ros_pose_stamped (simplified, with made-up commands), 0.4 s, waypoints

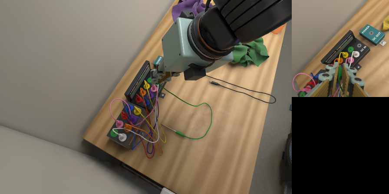R 990 293 186, 52 -3 -85, -70 -58 -41, 10. Base. Camera 825 552 615, 34 -36 -87, -87 -47 -14
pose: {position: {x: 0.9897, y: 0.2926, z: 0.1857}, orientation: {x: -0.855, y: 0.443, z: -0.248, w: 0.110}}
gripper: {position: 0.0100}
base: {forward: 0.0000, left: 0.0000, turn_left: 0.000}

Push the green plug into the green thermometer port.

pose: {position: {x: 1.0329, y: 0.2491, z: 0.1892}, orientation: {x: -0.778, y: 0.605, z: -0.095, w: 0.141}}
gripper: {position: 0.0000}
base: {forward: -0.0001, left: 0.0000, turn_left: 0.000}
